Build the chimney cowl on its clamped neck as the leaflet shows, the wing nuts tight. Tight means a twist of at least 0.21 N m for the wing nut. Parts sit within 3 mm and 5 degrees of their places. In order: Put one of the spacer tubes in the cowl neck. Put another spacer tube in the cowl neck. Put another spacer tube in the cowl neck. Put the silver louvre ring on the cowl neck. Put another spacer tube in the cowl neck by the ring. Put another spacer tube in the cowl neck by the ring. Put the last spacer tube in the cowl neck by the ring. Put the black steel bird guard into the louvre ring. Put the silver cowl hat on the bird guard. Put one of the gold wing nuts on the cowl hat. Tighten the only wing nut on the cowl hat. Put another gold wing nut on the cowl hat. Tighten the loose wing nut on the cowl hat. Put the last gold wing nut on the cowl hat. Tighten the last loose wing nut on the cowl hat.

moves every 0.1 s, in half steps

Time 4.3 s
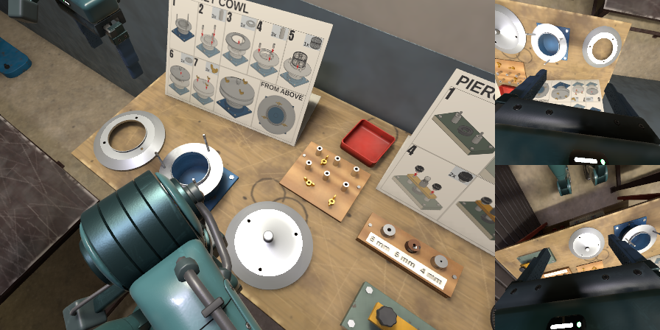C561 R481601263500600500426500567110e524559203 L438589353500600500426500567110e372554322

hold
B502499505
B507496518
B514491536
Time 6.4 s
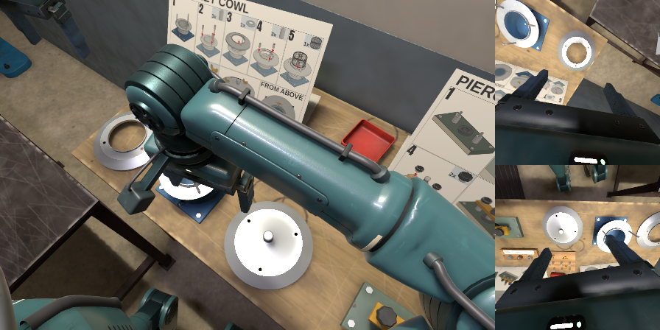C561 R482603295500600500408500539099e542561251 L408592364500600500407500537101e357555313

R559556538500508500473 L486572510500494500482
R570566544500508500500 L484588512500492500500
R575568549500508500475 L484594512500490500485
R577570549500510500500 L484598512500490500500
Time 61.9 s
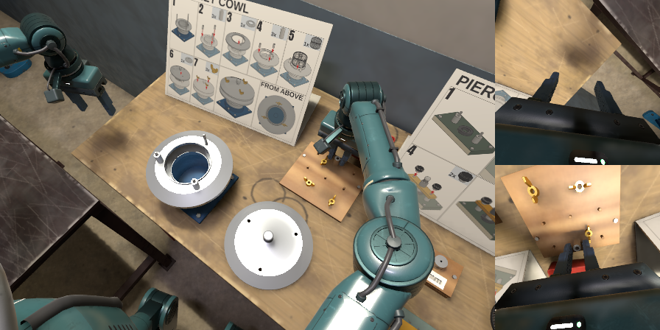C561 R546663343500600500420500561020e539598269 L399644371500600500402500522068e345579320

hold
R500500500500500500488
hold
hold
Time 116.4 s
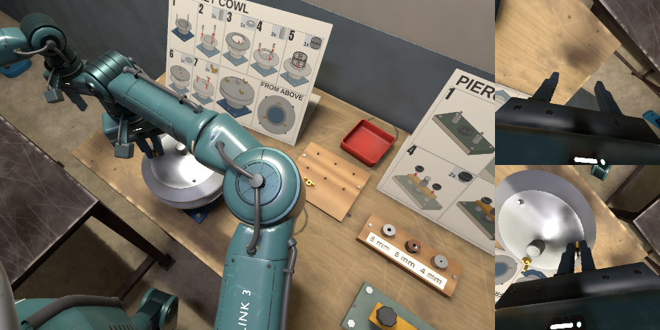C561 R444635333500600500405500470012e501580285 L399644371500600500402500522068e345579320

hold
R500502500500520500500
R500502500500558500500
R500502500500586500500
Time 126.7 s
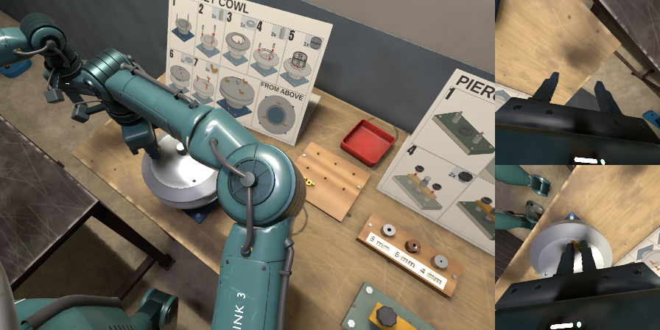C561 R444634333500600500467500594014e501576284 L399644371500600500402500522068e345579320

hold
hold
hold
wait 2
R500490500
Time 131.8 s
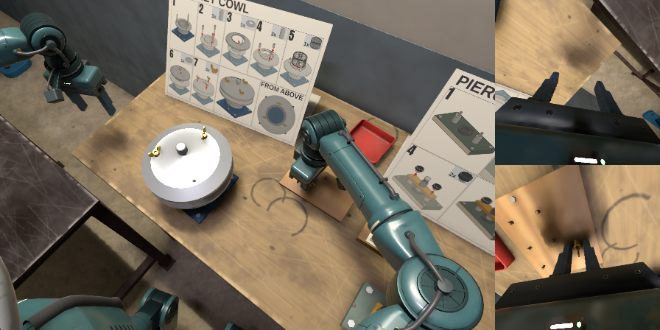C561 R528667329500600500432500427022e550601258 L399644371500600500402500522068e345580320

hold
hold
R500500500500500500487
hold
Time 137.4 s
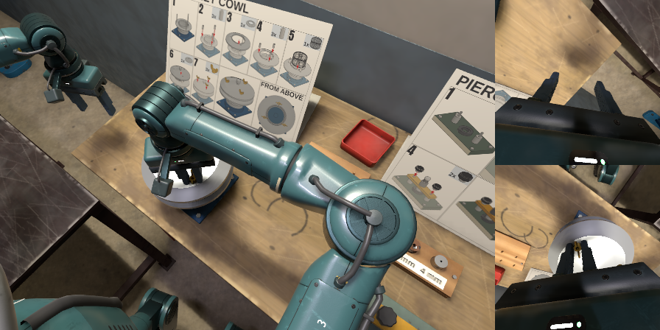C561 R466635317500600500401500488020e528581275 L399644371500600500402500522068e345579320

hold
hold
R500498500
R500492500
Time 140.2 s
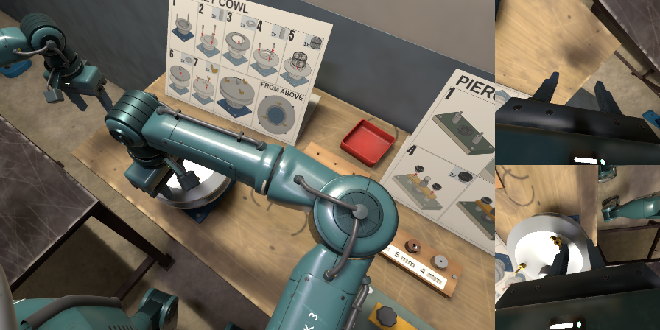C561 R458633313500600500452500412033e525583278 L399644371500600500402500522068e345579320

R519500533500476500500
R535500522502476500500
R546500505502476500500
R548500490500476500500
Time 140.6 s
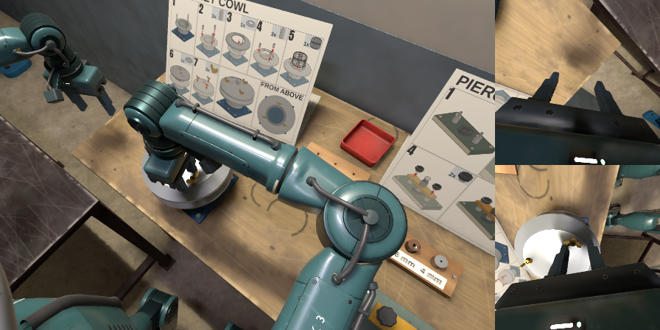C561 R465633316499600500469500405033e528585276 L399644371500600500402500522068e345579320

R548500481500476498500
R531502471500476500500e534498475
R510500461500476500500
R490500464500476500500
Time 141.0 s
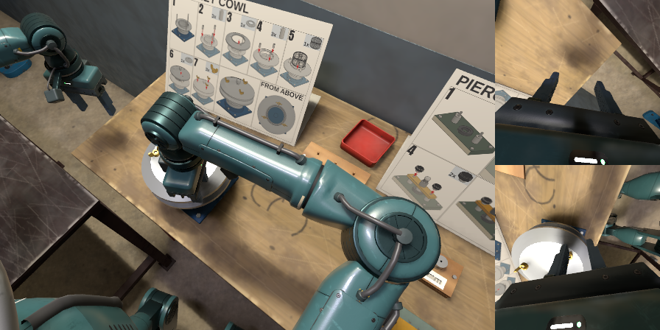C561 R470633310500600500485500401034e535585272 L399644371500600500402500522068e345579320

R474500474498476498500
R461500488498476500500
R458500499500476500500
R465500515500476502500
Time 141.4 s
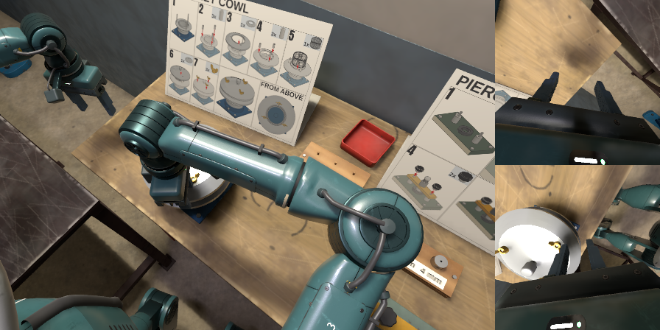C561 R463633308500600500503500400033e531585274 L399644371500600500402500522068e345579320

R479500529500476500500
R500500538500476500500
R514502539502476500500
R531502531502476500500
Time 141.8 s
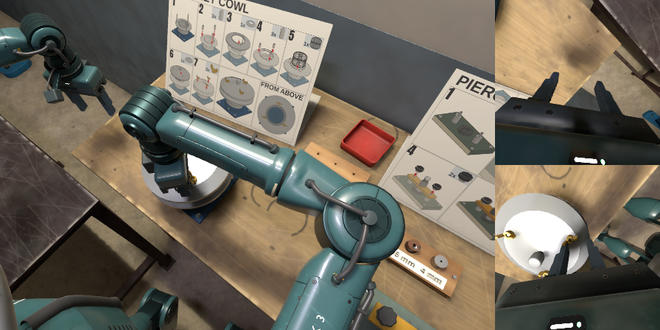C561 R463634315500600500520500402033e527586277 L399644371500600500402500522068e345579320

R545500519500476500500
R550500502500476500500
R543500487500476500500
R529500472500476500500
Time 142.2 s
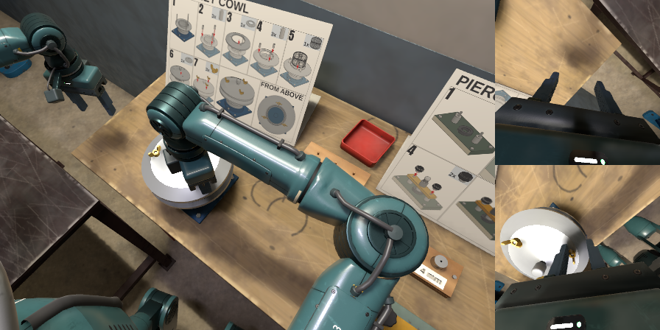C561 R472634314500600500537500407034e533588273 L399644371500600500402500522068e345579320

R514500466500478500500e526498480
R494500465500476500500e509494491
R476500472500476500500
R464500484500476500500
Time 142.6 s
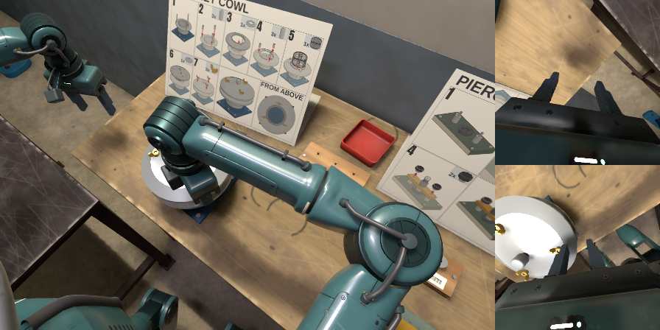C561 R471634308500600500552500415034e536588271 L399644371500600500402500522068e345579320

R459500491498476500500
R466500511500476500500
R475500530500476500500
R496500540500476500500
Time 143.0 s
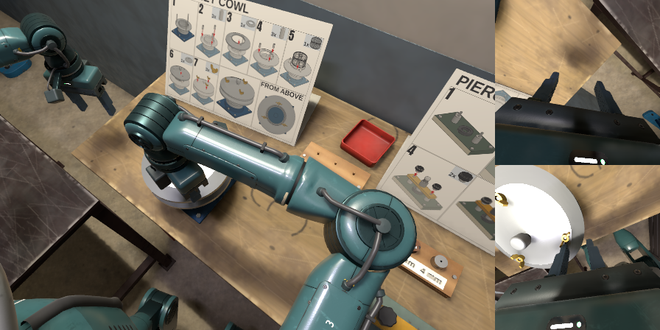C561 R465634311500600500566499425033e530588275 L399644371499600500402500522068e345579320

R512500540500476500481
R516502529502484500500
R507500517
R501500508500500500500
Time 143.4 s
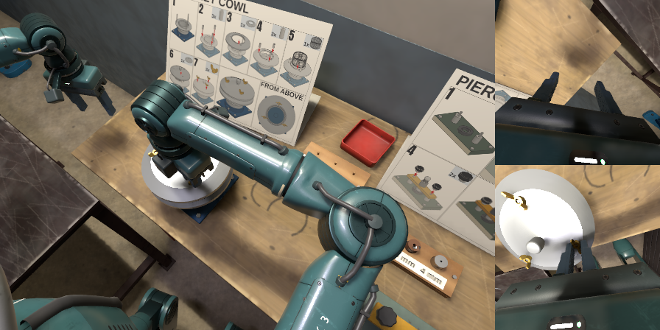C561 R466634316500600500573500432014e529589276 L399644371500600500402500522068e345579320

R499500504
hold
hold
R500500500500538500500
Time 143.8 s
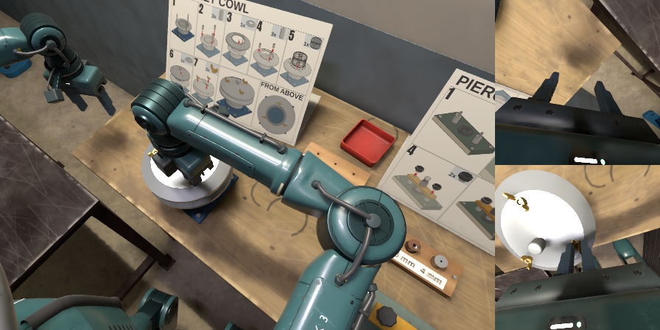C561 R466634317500600500572500430014e529589277 L399644371500600500402500522068e345579320

R500500500500574500500e500490498
R500500500500590500500
R500500500500592500497
R500500500500592500496e500490498
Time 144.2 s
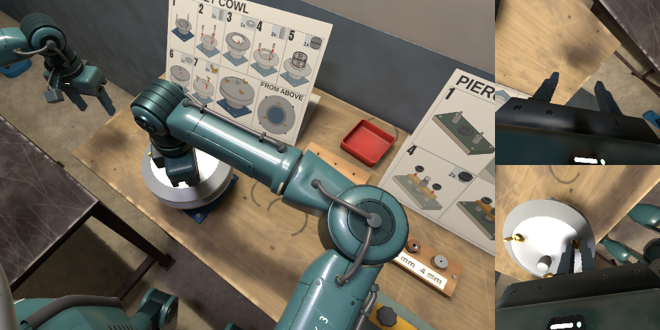C561 R466634317500600500515500401011e529587276 L399644371500600500402500522068e345579320

R500500500498592500500
R500500500498592500503e498486498
R502500500500592500500
R502500500500592500500
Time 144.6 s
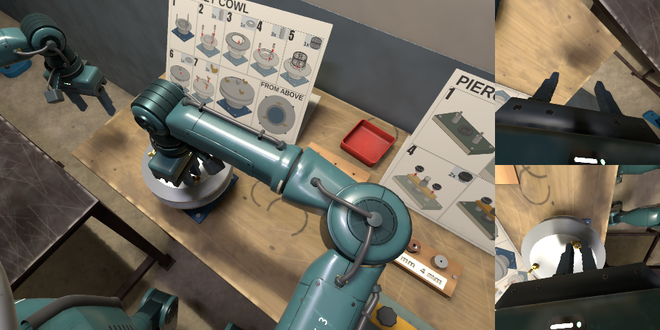C561 R466634317500600500452500412015e528585276 L399644371500600500402500522068e345579320

R500500500500592500500e498486498
R500500500498592500500
R500500500500588500500
R500500500500568500500
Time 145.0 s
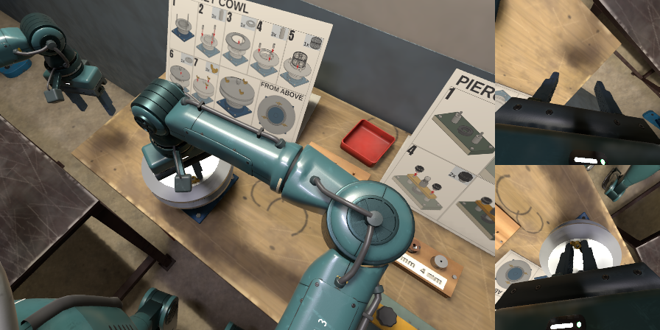C561 R466634317500600500410500457016e528583275 L399644371500600500402500522068e345579320

R500500500500546500500
R500500500500486500500
hold
hold
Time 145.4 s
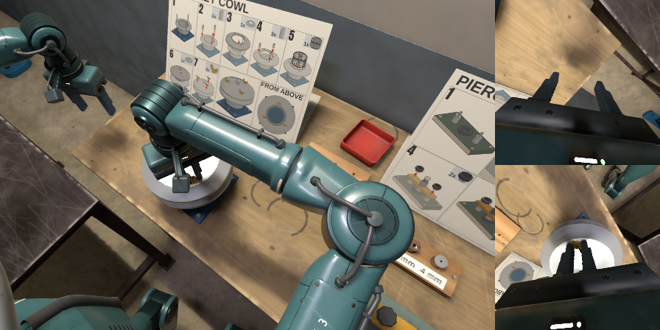C561 R466634317500600500411500455014e528583275 L399644371500600500402500522068e345579320

hold
hold
R500500500500500500512
hold
hold
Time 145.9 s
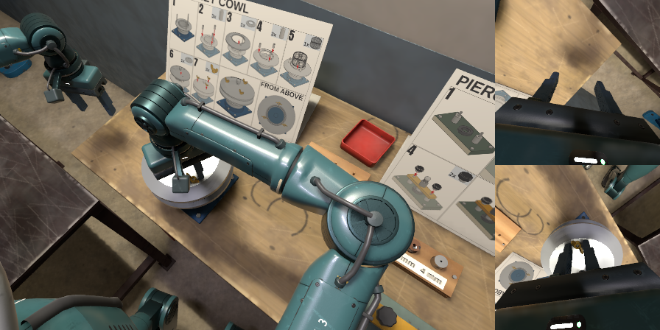C561 R466634317500600500411500455026e528583275 L399644371500600500402500522068e345579320

hold
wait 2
R500492500
R500482498500500500503
R507468495
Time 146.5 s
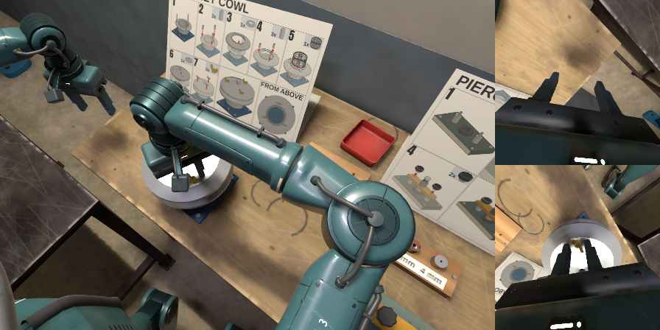C561 R466632317500600500411500455026e528582275 L399644371500600500402500522068e345579320

R518458491500500500512
R536452479e527472472
R552450468500500500509
R565450460
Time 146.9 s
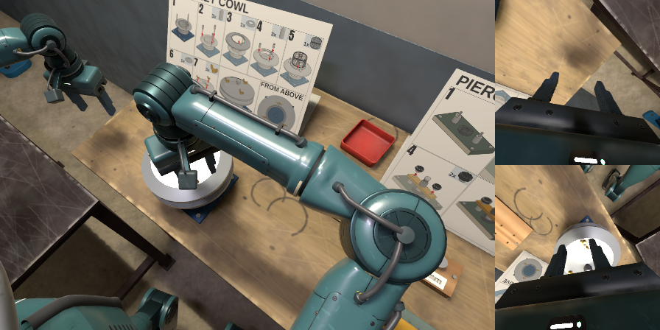C561 R473623313500600500411500455047e534577270 L399644371500600500402500522068e345580320

R572454457500500500503
R570458457
R563462461
R547472471
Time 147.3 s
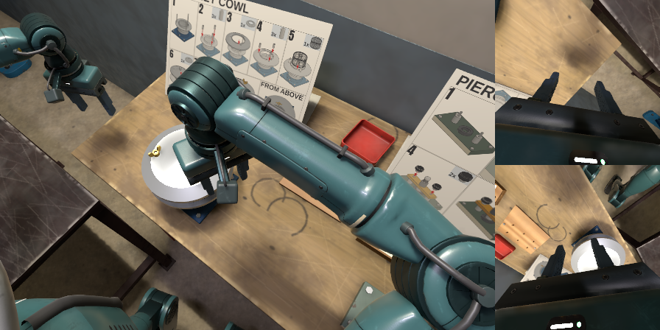C561 R487614304500600501411500455050e545576259 L399644371500600500402500522068e345579320

R529484482
R513492492
R505496497
hold
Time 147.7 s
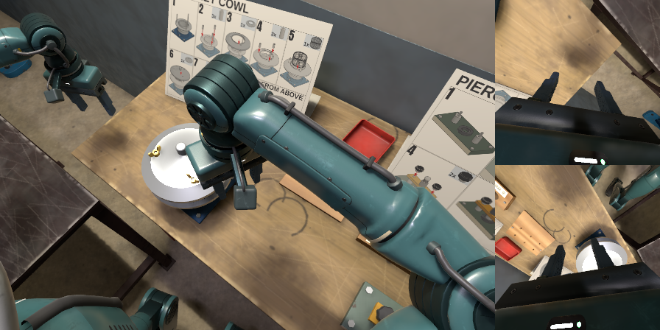C561 R491611301500600500411500455050e547576255 L399644371500600500402500522068e345579320

hold
hold
hold
hold
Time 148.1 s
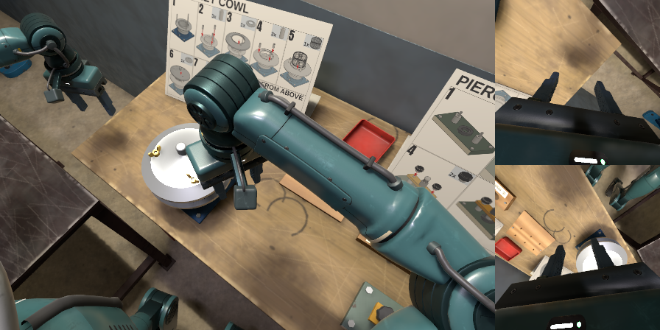C561 R491611301500600500411500455050e547576255 L399644371500600500402500522068e345579320

hold
hold
hold
hold
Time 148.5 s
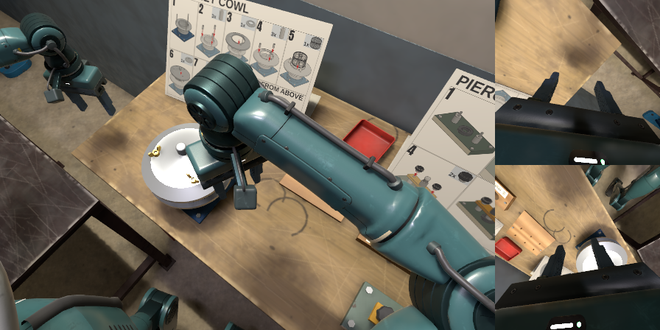C561 R491611301500600500411500455050e547576255 L399644371500600500402500522068e345579320

done
